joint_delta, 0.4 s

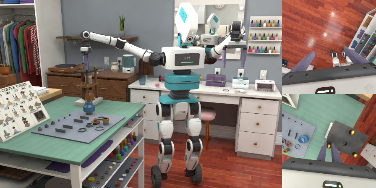R joints 52 128 -60 48 108 -104 34, -15 -777 313, 0 0 -100, -96 28 0, 19. L joints 138 25 -123 72 -47 97 -144, 497 195 375, 0 0 -100, 0 -100 0, 128. Torso joints 391. Base. Camera 2146 -770 654, -95 19 -25, 20 98 0

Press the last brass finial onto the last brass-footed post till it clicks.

R521502481520495512509481 B500500500
